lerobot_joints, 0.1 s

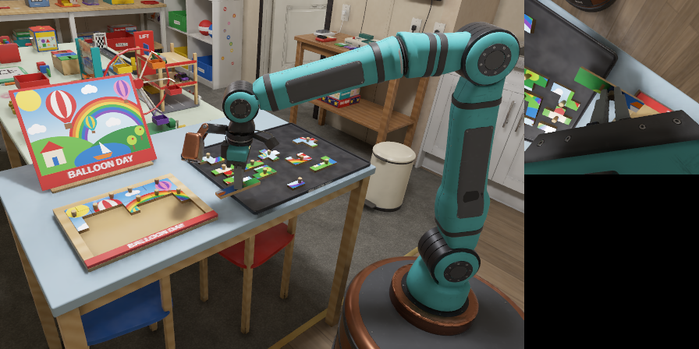R joints -74 5 105 0 70 7, 231 605 862, 0 0 -100, -92 38 0, 11. Camera -649 838 1422, 82 -28 -50, -29 -96 6
{"j1.pos": -74.4, "j2.pos": 4.7, "j3.pos": 104.8, "j4.pos": -0.3, "j5.pos": 70.5, "j6.pos": 7.1, "grip.pos": 10}

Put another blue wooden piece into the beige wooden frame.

{"j1.pos": -77.7, "j2.pos": 11.3, "j3.pos": 96.8, "j4.pos": -0.1, "j5.pos": 71.6, "j6.pos": 10.4, "grip.pos": 0}
